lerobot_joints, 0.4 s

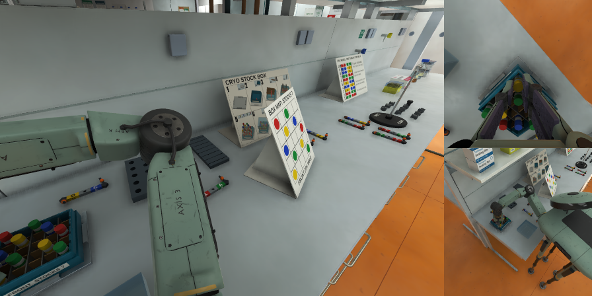R joints 11 111 -73 109 -65 98 -47, 511 321 81, 1 0 -100, 50 86 0, 16. Torso joints 606. Base. Camera 238 -32 453, 76 -29 -57, -36 -93 0
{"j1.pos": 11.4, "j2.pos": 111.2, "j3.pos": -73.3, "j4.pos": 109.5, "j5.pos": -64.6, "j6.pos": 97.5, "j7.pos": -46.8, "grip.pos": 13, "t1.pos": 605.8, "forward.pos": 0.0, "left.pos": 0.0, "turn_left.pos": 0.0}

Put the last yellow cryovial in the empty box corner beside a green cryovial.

{"j1.pos": 11.5, "j2.pos": 110.7, "j3.pos": -73.7, "j4.pos": 110.0, "j5.pos": -65.2, "j6.pos": 97.0, "j7.pos": -47.1, "grip.pos": 26, "t1.pos": 605.8, "forward.pos": -0.1, "left.pos": 0.1, "turn_left.pos": 0.0}
